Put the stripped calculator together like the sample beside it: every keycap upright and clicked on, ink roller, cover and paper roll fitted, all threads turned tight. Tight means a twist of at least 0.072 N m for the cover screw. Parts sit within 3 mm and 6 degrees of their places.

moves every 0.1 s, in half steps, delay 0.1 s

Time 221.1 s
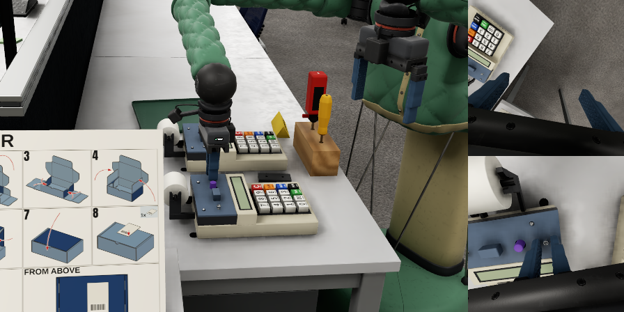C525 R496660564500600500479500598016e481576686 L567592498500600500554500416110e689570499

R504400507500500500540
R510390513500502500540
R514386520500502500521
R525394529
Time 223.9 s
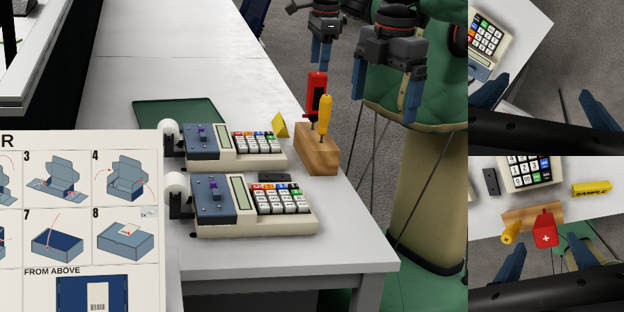C525 R561617637500600500484500599064e481540732 L567592498500600500554500416110e689570499

R503536500e494518480
R501550501e490530479
R500560503500500500500e487540476
R500564503e487542476
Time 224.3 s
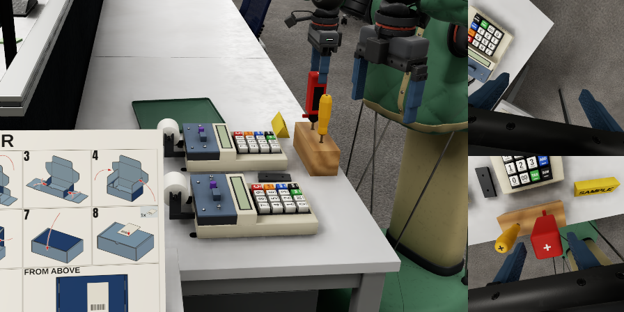C525 R561627636500600500486500599064e480543729 L567592497500600500554500416110e689570499

R501558501
R500546503
R501526504
hold
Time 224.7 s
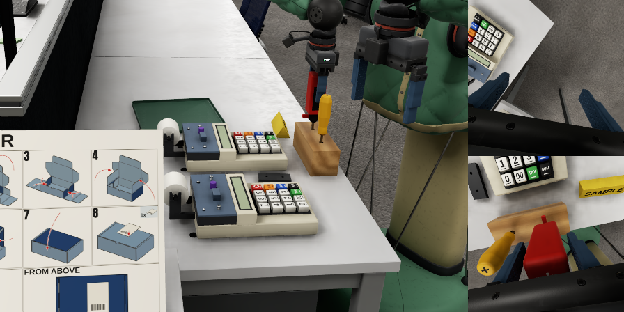C525 R561638637500600500486500599064e478550725 L567592498500600500554500416110e689570499

R501498501
R501498501500500500460
R500498503500500500460
R500498503500500500460
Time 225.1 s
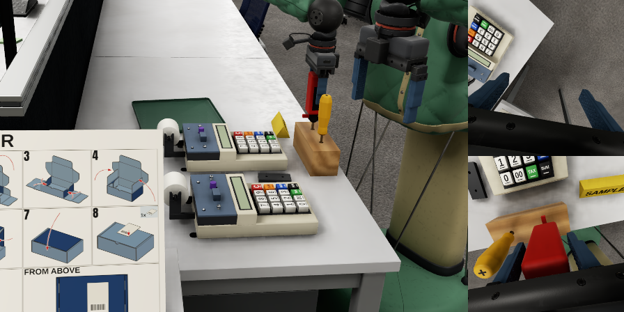C525 R562639636500600500486500599064e478551724 L567592498500600500554500416110e689570499

R500496503500500500460
R501496501500500500460
R501496501500500500490
R500496503499500501490
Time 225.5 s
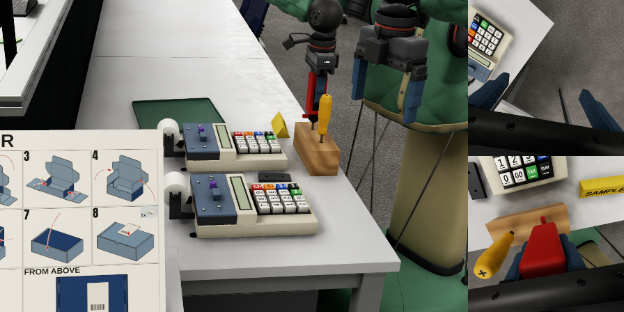C525 R561639636500600501486499599042e478551724 L567592498500600500554500416110e689570499

R500496503497500500490
hold
R501496501500500500500
hold
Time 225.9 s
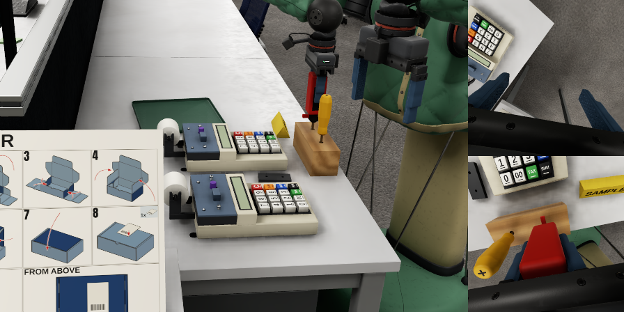C525 R561639637500600500486500599042e478551725 L567592498500600500554500416110e689570499

hold
hold
hold
R500486503
R500472503
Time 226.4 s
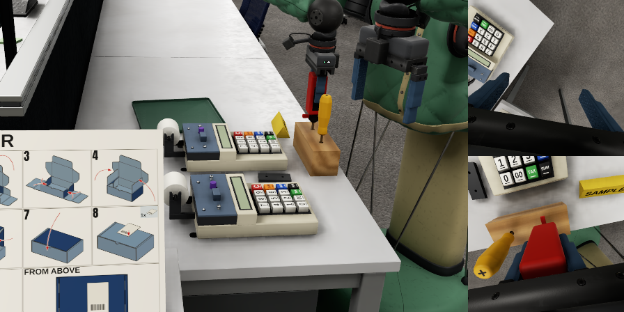C525 R561639636500600500486500599042e478551724 L567592498500600500554500416110e689570499

R500454503
R501438501e509470514
R501430501e512464517
R500428500e512468517
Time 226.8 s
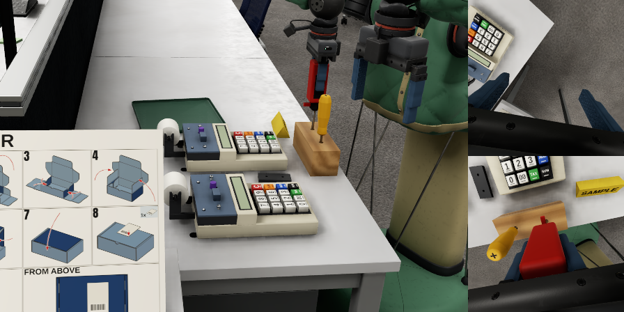C525 R561629636500600500486500599042e479546727 L567592498500600500554500416110e689570499

R493438493e507478513
R480450481
R458466457
R439478433
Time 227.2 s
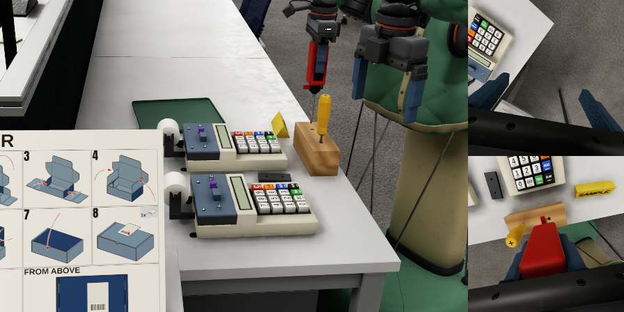C525 R558617633500600500486500599042e481540730 L567592498500600500554500416110e689570499

R429488423
R428494422e497516463
R429496423e498514459
R431494422e499514455
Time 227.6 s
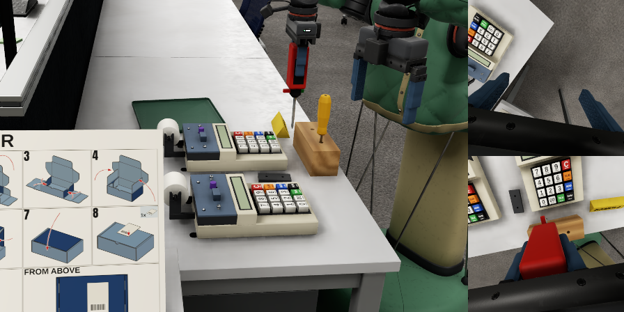C525 R543616616501600501486499599042e481542725 L566592497500600500554500416110e689570499

R429496423
R429498423
R428498422
R428496422
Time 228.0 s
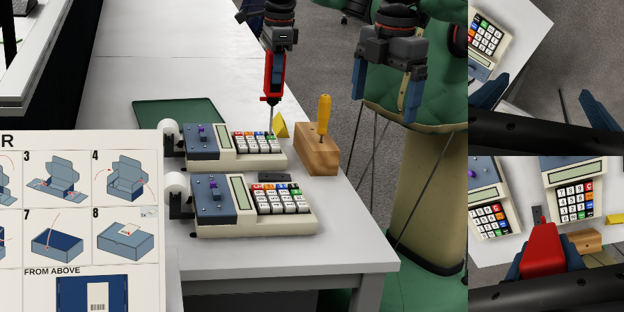C525 R528615599500600501486499599042e481545717 L567592498500600500554500416110e689570499

R428496422
R429496423e509514436
R429498423e510516432
R429498421
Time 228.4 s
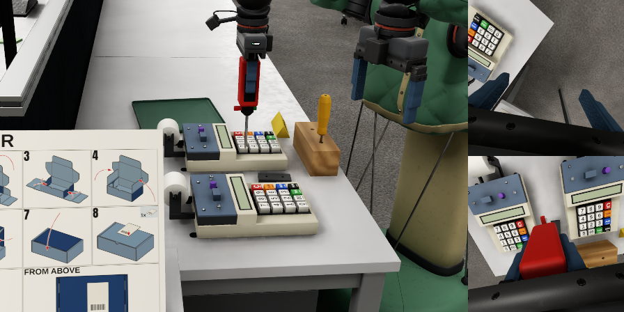C525 R512616582500600501486499599042e481548706 L567592497500600500554500416110e689570499

R431506425
R437510430
R454518450
R474520472
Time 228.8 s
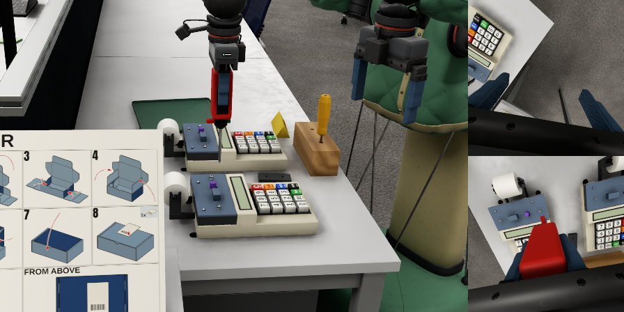C525 R498618566501600501486499599042e483552694 L567592497500600500554500416110e689570499

R489512489
hold
R501496504500500503500
R501496504
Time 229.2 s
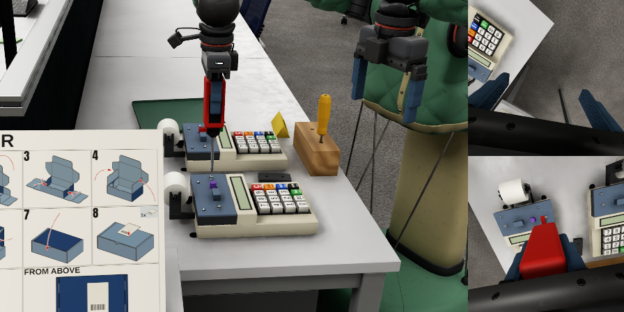C525 R496621564500600500486500599042e484554690 L567592498500600500554500416110e689569499

hold
hold
R500502503
R500506503
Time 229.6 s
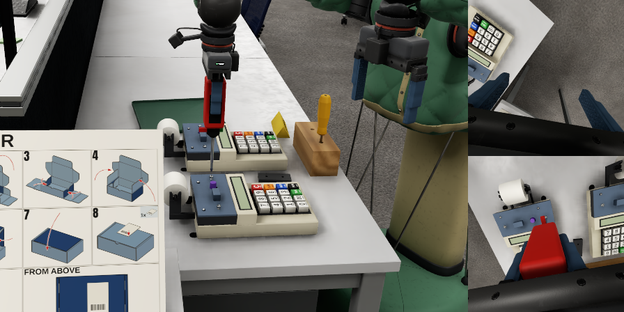C525 R496621564499600500486499599042e484554690 L567592497500600500554500416110e689569499

R500506503
R500504503499500499500
R500504503
R500504503
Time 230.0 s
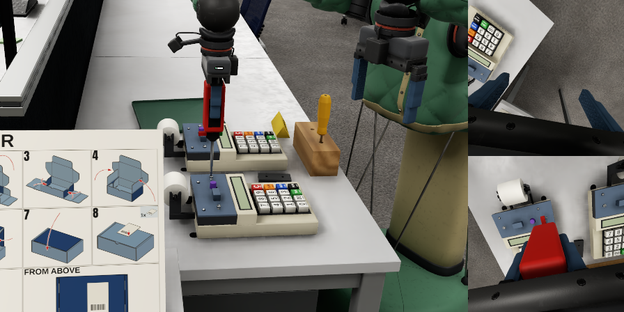C525 R495623564500600500486500599042e484555690 L567592498500600500554500416110e689569499

R501504501
R501504504
R501504504
R500506503
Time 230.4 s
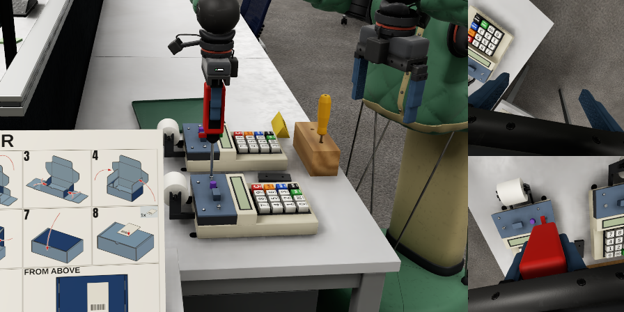C525 R496624564499600500486500599042e483556690 L567592498500600500554500416110e689569499

hold
hold
hold
hold
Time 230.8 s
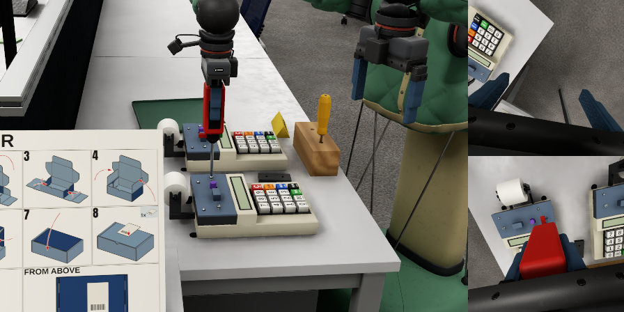C525 R495624564500600500486500599042e483556690 L567592498500600500554500416110e689569499

hold
hold
R500506503
R500510503
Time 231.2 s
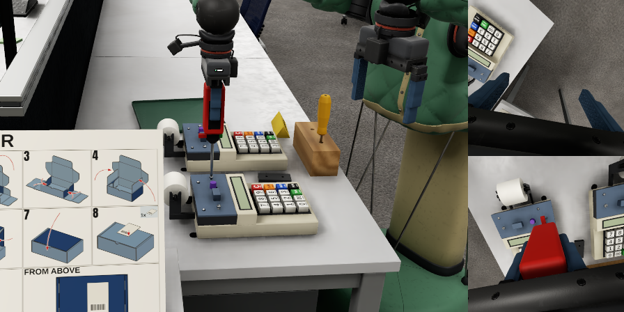C525 R495624564500600500486500599042e483557690 L567592498500600500554500416110e689570499

hold
R501512504
hold
R500512503
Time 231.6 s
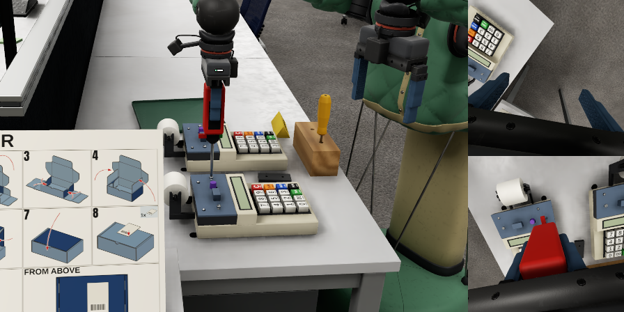C525 R496624564500600500486500599042e483557690 L567592498500600500554500416110e689569499

hold
hold
hold
hold
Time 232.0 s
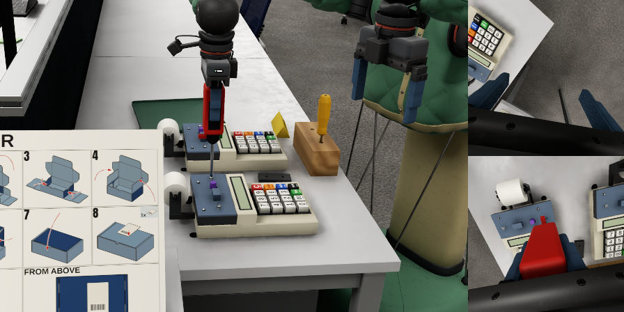C525 R495625564500600500486500599042e483557690 L567592498500600500554500416110e689570499

hold
hold
hold
hold
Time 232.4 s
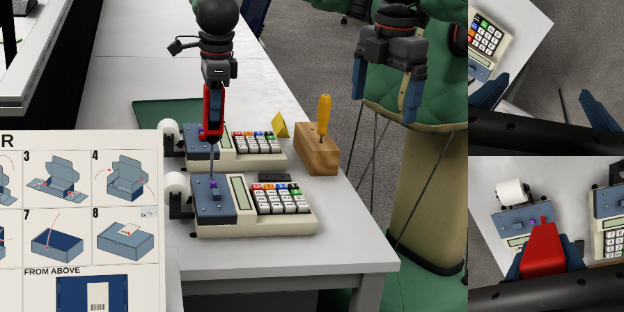C525 R495625564500600500486500599042e483557690 L567592498500600500554500416110e689570499

hold
hold
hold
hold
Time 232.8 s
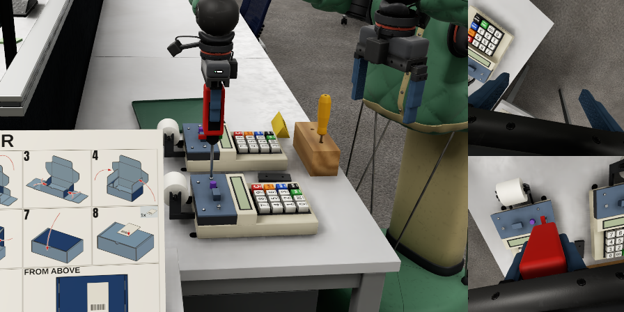C525 R495625564500600500486500599042e483557690 L567592498500600500554500416110e689570499

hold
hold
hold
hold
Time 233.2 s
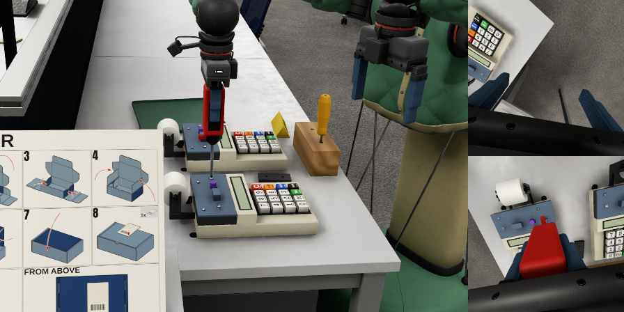C525 R495625564500600500486500599042e483557690 L567592498500600500554500416110e689569499

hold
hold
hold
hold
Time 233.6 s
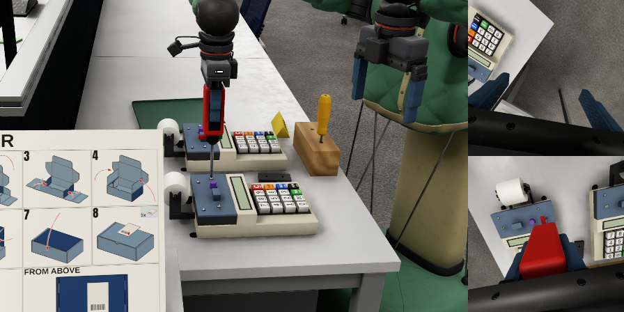C525 R495625564500600500485500599042e483557690 L567592498500600500554500416110e689569499

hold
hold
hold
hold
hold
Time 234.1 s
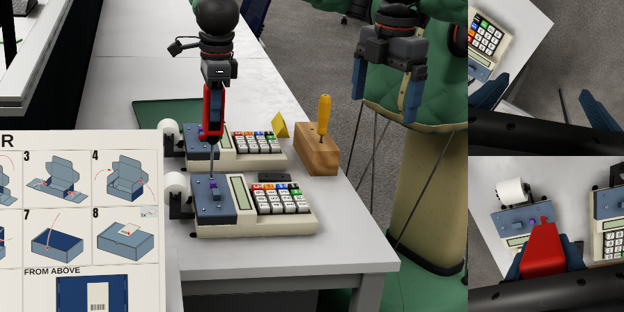C525 R495625564500600500484500599042e483557690 L567592498500600500554500416110e689570499

R501502504
R501498504
R500496503500494500500
R500496503500486500500
hold
R501494504499496501500
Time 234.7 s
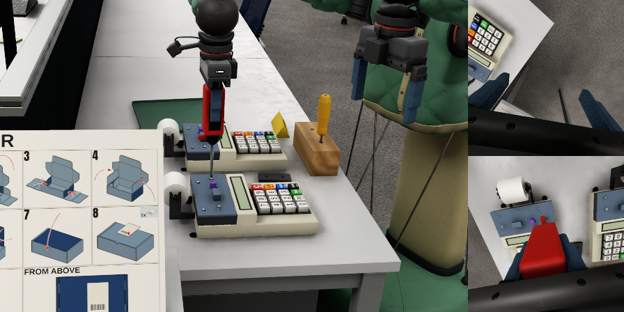C525 R495625564500600500480500598042e483557690 L567592497500600500554500416110e689570499

R501488504
R500484503
hold
hold
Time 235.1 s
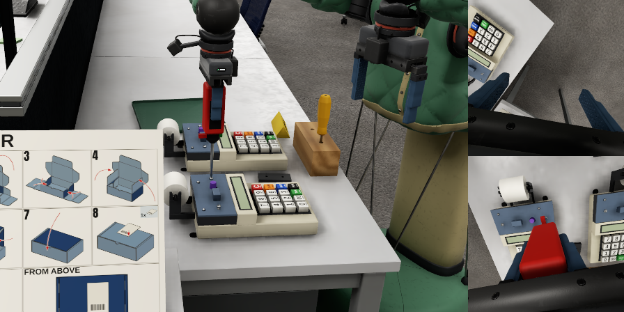C525 R495624564499600500478500598042e483557690 L567592498500600500554500416110e689569499

hold
R504476496
R505456483
R508454455
